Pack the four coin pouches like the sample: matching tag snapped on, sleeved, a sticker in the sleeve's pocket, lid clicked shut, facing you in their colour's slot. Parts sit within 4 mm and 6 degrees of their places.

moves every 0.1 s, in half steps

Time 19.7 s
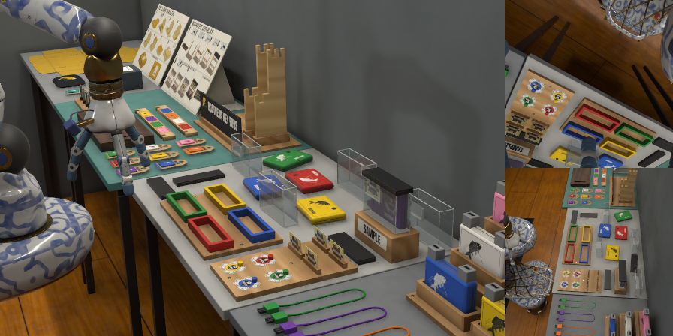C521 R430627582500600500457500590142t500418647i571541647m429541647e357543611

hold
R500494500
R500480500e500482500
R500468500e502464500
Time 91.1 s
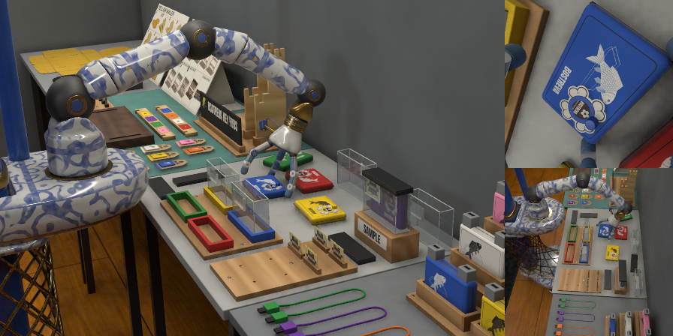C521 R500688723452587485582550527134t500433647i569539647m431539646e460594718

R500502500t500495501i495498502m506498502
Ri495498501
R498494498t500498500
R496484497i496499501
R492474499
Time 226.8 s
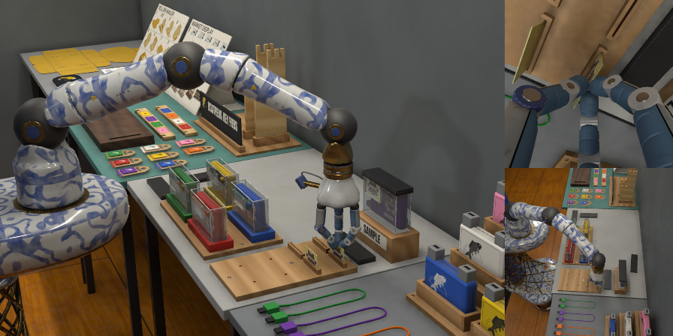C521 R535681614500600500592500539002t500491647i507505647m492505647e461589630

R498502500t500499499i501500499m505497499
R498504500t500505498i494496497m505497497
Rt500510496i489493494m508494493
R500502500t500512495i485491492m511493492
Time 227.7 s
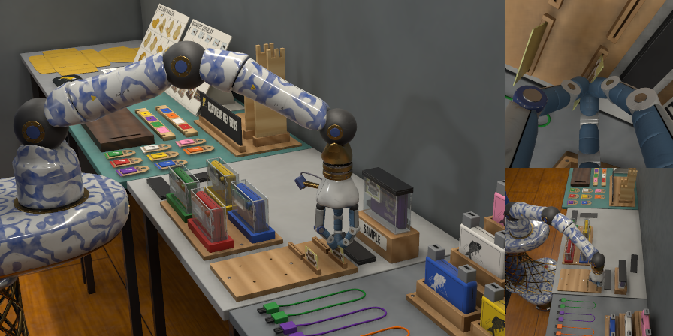C521 R535680614500600500592500539000t500492646i505504647m494504646e460588630

R480430521498500502500e477448526
R460420542496500501500
R445424561493500503500
R433434572493500503500
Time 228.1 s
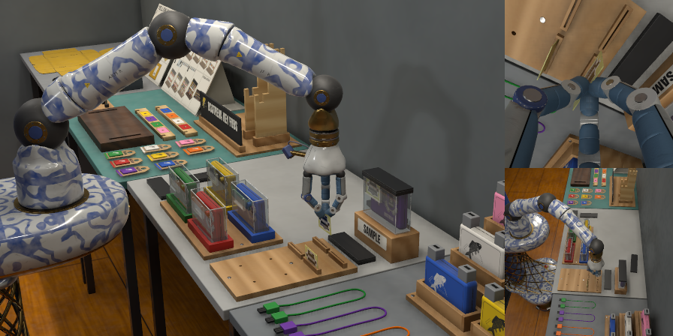C521 R529666620500600498592500539000t500492646i505504647m494504646e452573638

R426446578493500505500
R421454584491500505500
R420462586491500505500
R418468587491500505500
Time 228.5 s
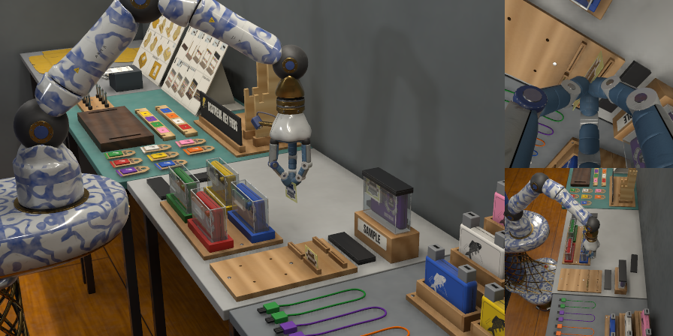C521 R510654640499600491592505539000t500492646i505504647m494504646e438557649

R418476587491500505500
R418484587493500505500
R421494584493500505500
R428506577493500505500
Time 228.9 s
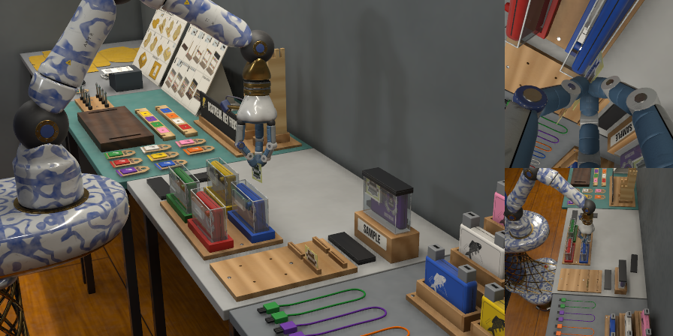C521 R492650658497599485592509538000t500492646i505504647m494504646e424549657

R448520556495500505500
R470526531497500504500
R488518512
R497506504500500500500
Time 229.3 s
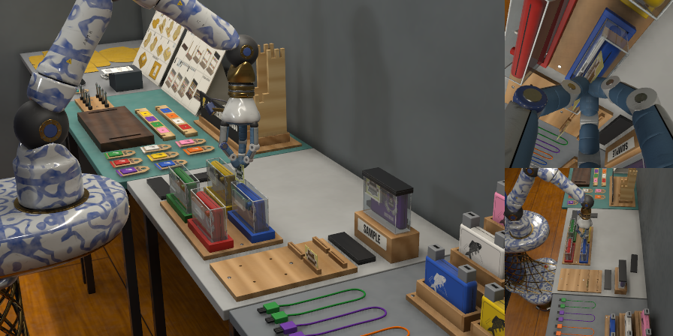C521 R484655667495598482592512538000t500492646i505504647m494504646e422549661

hold
hold
R501508496502500500500
R501518494506500501500
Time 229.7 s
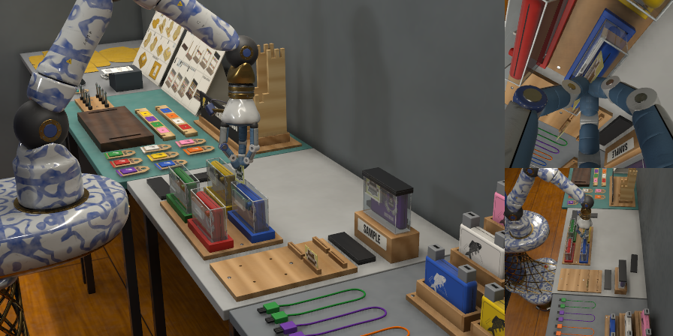C521 R484655666495598483592511538000t500492646i505504647m494504646e422549661

R499520496
R498516498
R492512497
R489508496
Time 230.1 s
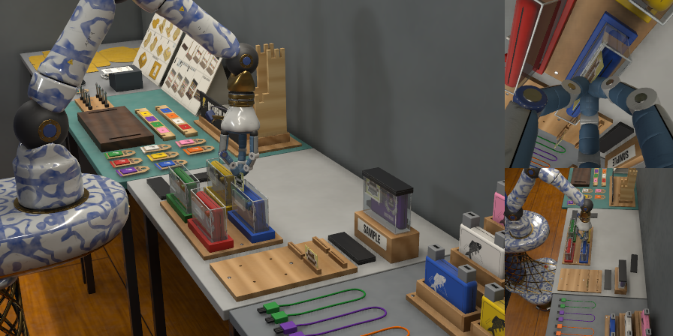C521 R484659666494599485592511538000t500492646i505504647m494504646e423549660

R492508499496500499500
R496512501492500499500
R499514506492498497500
R499512504494498497500
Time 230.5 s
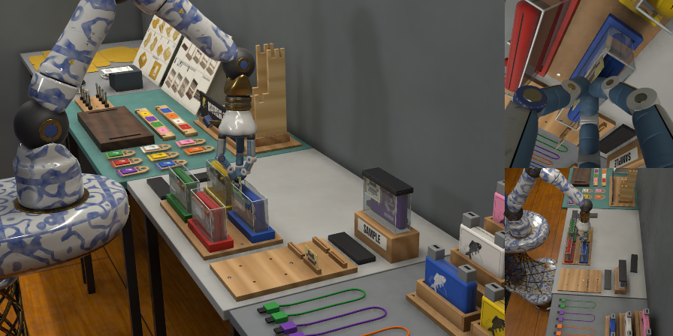C521 R483662666495598481592512538000t500492646i505504647m494504646e423550663

R497508506504500501500
R497504504515502507500
R501504496523502508500
R504506489527502507500
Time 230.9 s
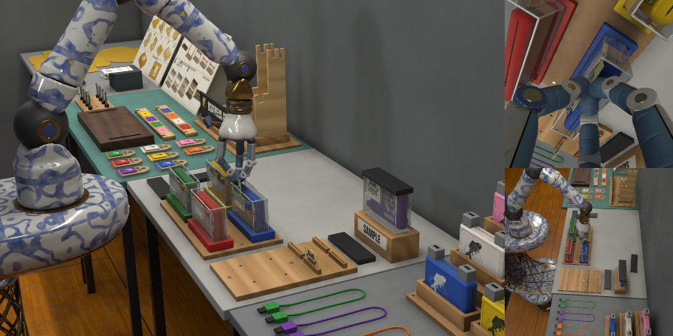C521 R482663667493599487592511539000t500492646i505504647m494504646e425550659

R502508488520502499500
R499506494512500492500
R496502499
hold
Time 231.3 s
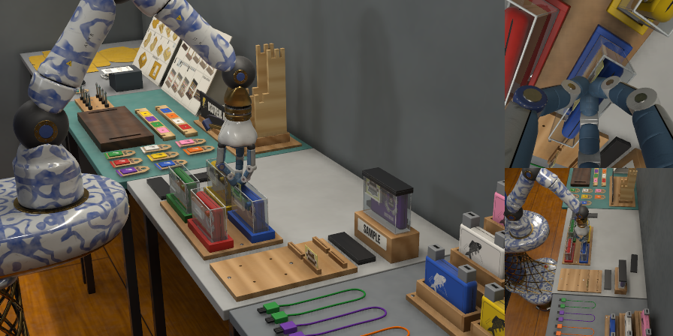C521 R482665665495600500592505539000t500492646i505504647m494504646e425549655

hold
R501500496506500487500t500507496i491494494m509495494
R499500494510500477500t500503499i497498498m503498498
R497498493507500483500t500499500i501500500m499500500
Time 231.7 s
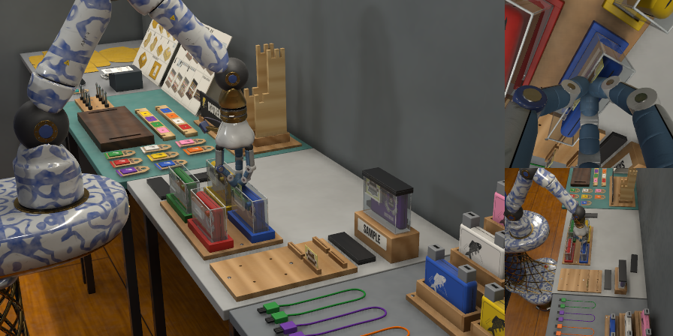C521 R483665665501600503592498539000t500492646i505504647m494504646e422547652

R500498498t500499500i501500500m499500500
Rt500498500i501501500m499501500
Rt500498500i502501500m498501500
Rt500495500i506503500m495502500
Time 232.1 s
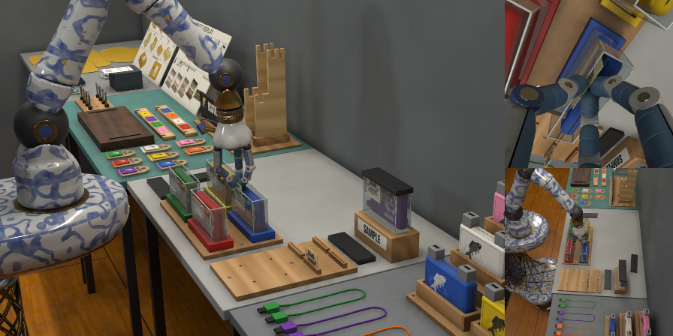C521 R483665664506600505592492539004t500489647i507506647m492506647e421546652

Rt500490500i511505500m491505500
Rt500489500i511505500m490505500
Ri508504500
hold
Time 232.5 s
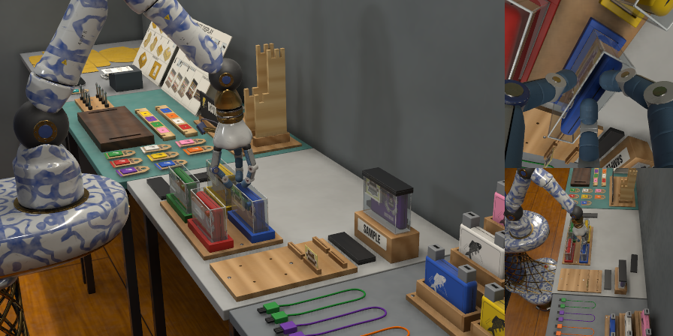C521 R483665664506600505592492539026t500478647i518511647m482510647e421546652

Rm498501500
R500492498
R506476491
R519468475
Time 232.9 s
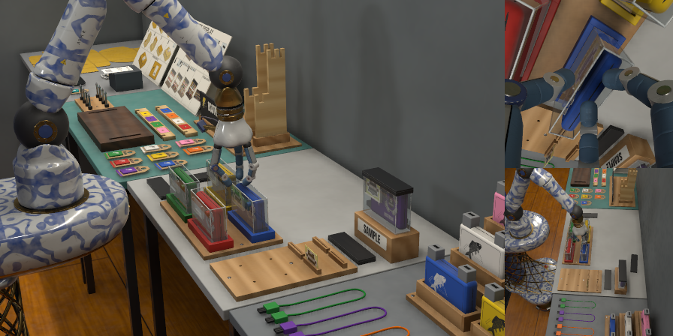C521 R483662664506600505592492539030t500477647i520512647m480511647e420545651

R540474444498500502500
R558482421497500504500
R569494408497500504500
R572504403497500504500
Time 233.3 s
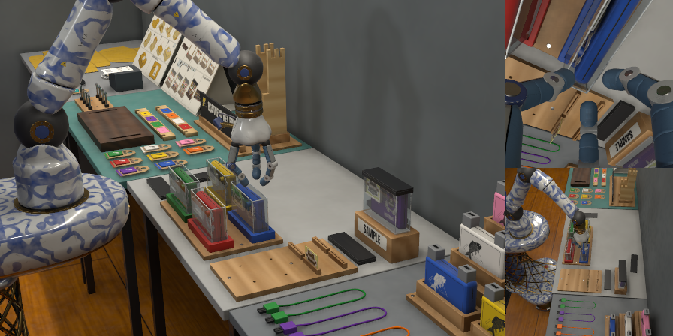C521 R495658648504600504592495539030t500477647i520512647m480511647e426548646

R572512403
R570520402498500502500
R570526402496500501500e566554473
R569532406496502501500
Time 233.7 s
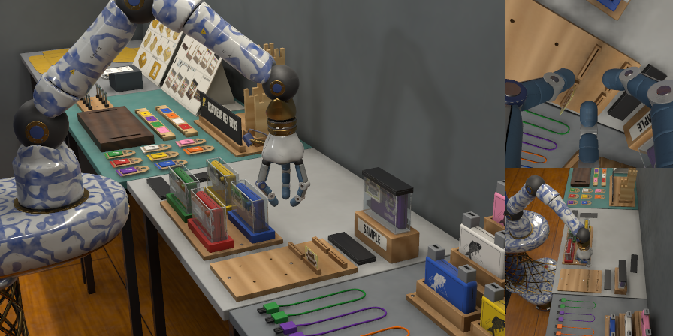C521 R510662625501600502592498540030t500477647i520512647m480511647e441559639

R564540414496500501500
R551546428
R534544455
R518534479
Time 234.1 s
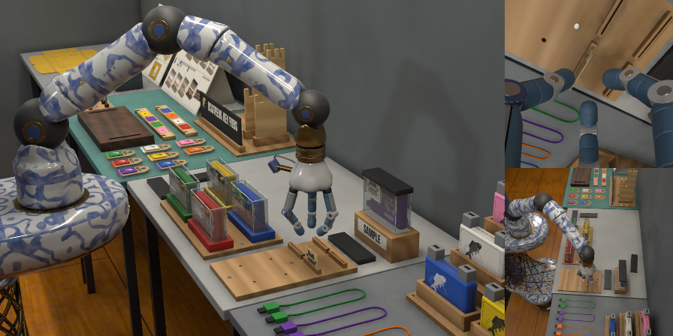C521 R522672610500600501592500540030t500477647i520512647m480511647e452572631

R505518493
hold
hold
hold
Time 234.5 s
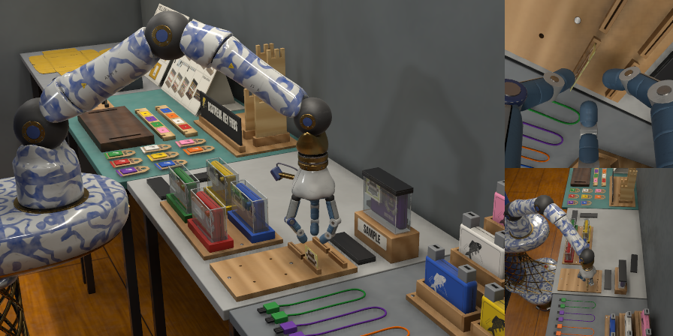C521 R522674609500600500592500540030t500477647i520512647m480511647e453574631

R500508500t500506500i496497500m504498500
R498518498500502502500i495497500
R499524496t500506500i495497500m504498500
R499522496500500500500t500506500i495497500m505497500
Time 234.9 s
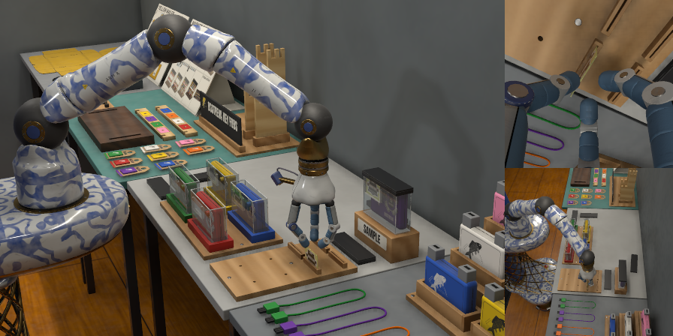C521 R522677608500600500592500539020t500483647i516509647m484510647e454576630

R498520498t500506500i495497500
R498516500t500506500i495497500m505497500
R498510500t500506500i495497500m505497500
R498504500t500506500i495497500m505497500
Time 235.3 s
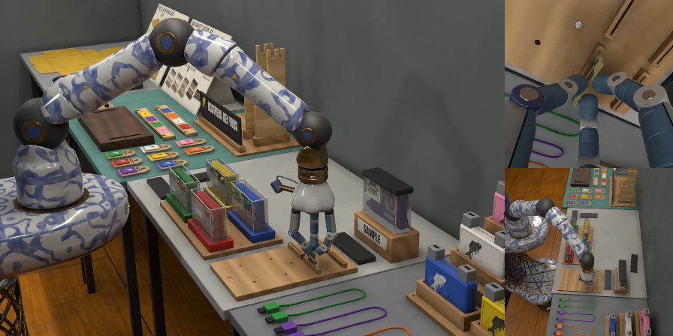C521 R522681608500600500592500539007t500490647i510506647m489506647e455577630

R498502500t500506499i494497499m505497499
R498502500t500501499i499499499m505497499
R498504498m505496499
Rt500506497i495496497m503497497
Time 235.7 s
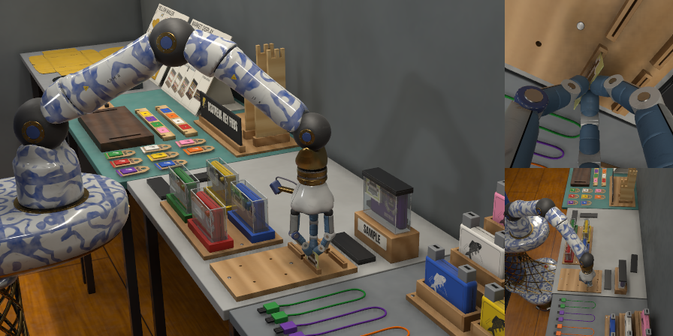C521 R522681608500600500592500539002t500491648i508506647m492505647e455577630

R500502500t500510496i490493495m507495495
R498502500t500513493i485491491m511493492
R498502500t500512494i487491492m511492492
R500502500
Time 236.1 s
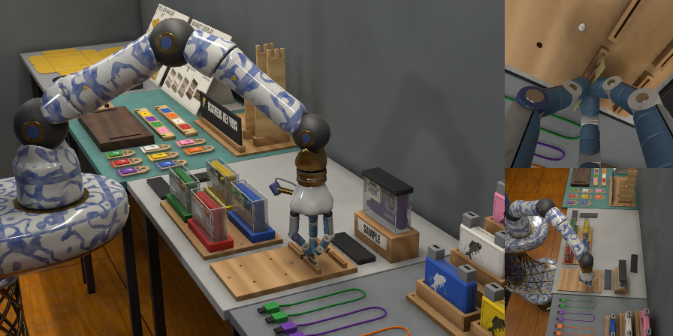C521 R521682608500600500592500539000t500493647i506505647m494505646e455577630

Rm510492493
hold
R500502500
hold
R500498500
R500478502
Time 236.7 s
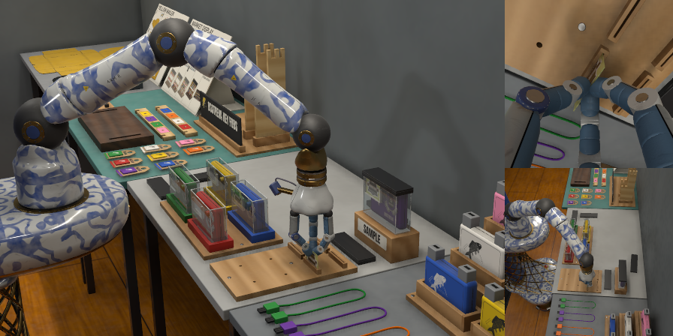C521 R521681608500600500592500539000t500493647i506505647m494505646e455577630

R495452505
R474430522498500502500
R450418540496500501500
R431424557493500503500
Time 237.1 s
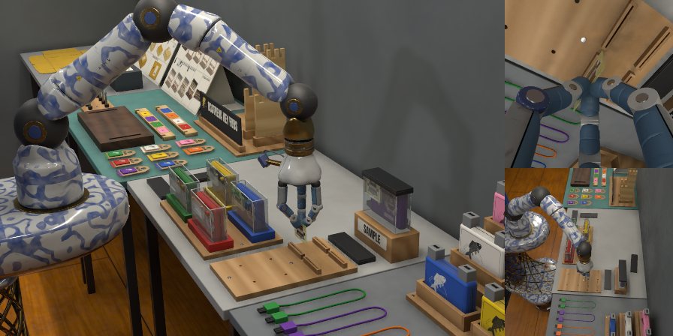C521 R514666614500600498592501539000t500493647i506505647m494505646e448566634

R420436565491500505500
R412448572493500505500
R408456575493500505500
R405464577491500505500
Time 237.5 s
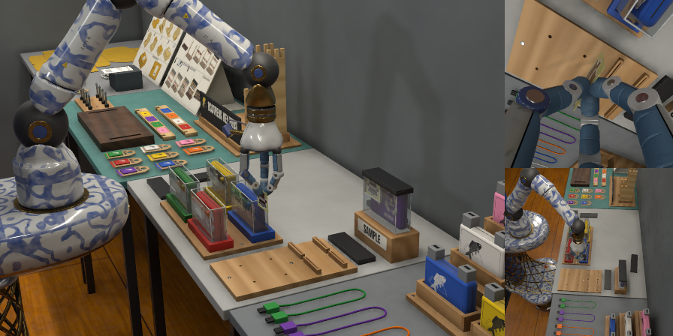C521 R497656628498600493592504539000t500493647i506505647m494505646e430550644

R405470579491500505500
R405476579493500505500
R405484577493502505500
R405496577493502507500
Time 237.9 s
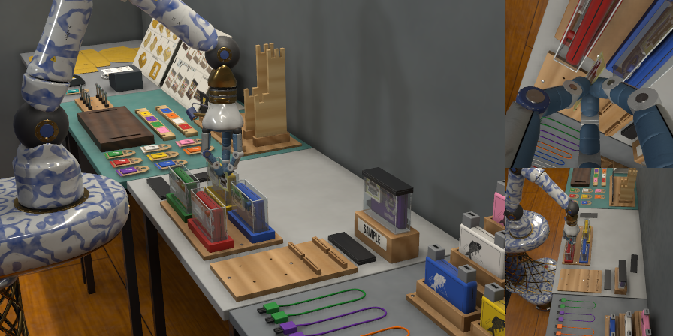C521 R473651647496599486592509538000t500493647i506505647m494505646e412541648

R413506570493500505500
R439520550495500503500
R464526530497500504500
R485518514
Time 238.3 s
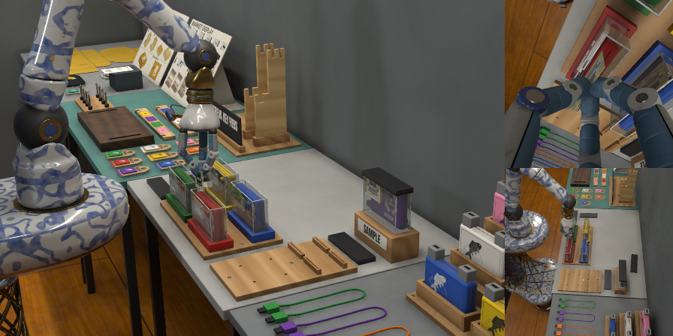C521 R462655656494598482592512538000t500493647i506505647m494505646e406539651

R495506503
hold
hold
R500508500502500500500
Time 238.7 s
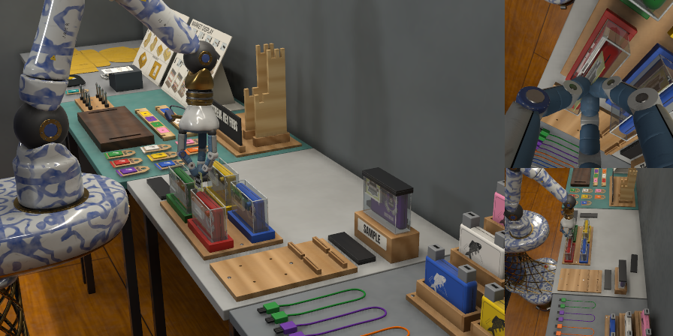C521 R461655657494598483592512538000t500493647i506505647m494505646e406539651

R498516500504500503500
R498516500
R498514498
R492512497
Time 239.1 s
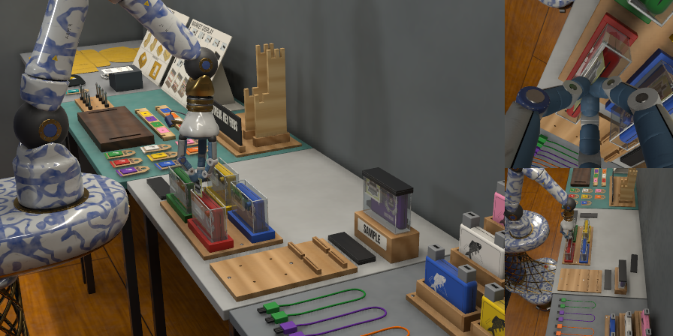C521 R461658656493598484592513538000t500493647i506505647m494505646e409540652

R489510496
R492510499496500497500
R496512501492500497500
R497512504492500497500
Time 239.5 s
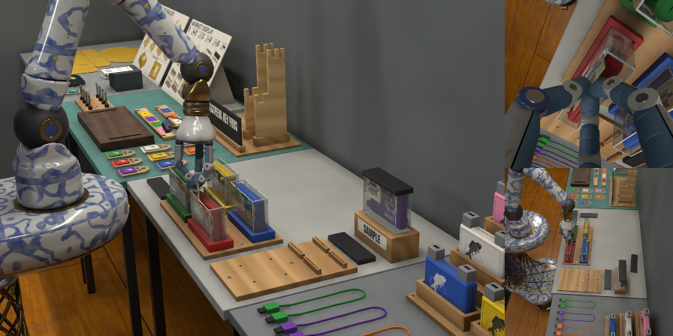C521 R459661656494598481592513538000t500493647i506505647m494505646e409541653

R499512506494500497500
R499508506504500501500
R497504504515500507500
R499504494525502508500
